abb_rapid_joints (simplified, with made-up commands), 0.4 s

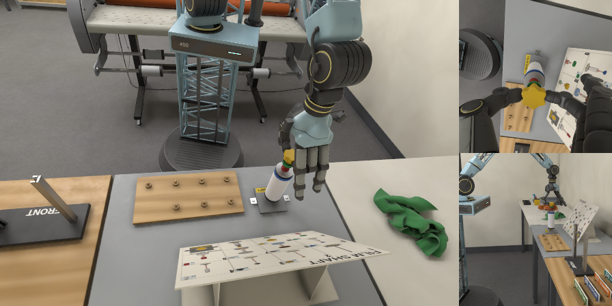R joints -36 36 -5 98 4 46 5, 649 364 233, 0 0 -100, 91 41 0, 36, tips 0 -34 158, 30 95 176, 0 25 160, -30 107 171. Torso joints 580. Base. Camera 1073 194 701, -66 0 -75, -13 99 11
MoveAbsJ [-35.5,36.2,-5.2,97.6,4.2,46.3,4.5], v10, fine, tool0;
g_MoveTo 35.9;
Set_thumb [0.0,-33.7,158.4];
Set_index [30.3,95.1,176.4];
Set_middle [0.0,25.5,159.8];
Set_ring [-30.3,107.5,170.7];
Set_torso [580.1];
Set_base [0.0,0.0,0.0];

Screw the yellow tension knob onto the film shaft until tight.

MoveAbsJ [-43.8,37.0,-16.6,97.9,13.7,46.9,41.9], v150, fine, tool0;
g_MoveTo 20.9;
Set_thumb [0.0,-27.8,156.2];
Set_index [30.3,94.9,176.5];
Set_middle [0.0,14.5,155.7];
Set_ring [-30.3,107.7,170.5];
Set_base [0.1,0.0,0.0];
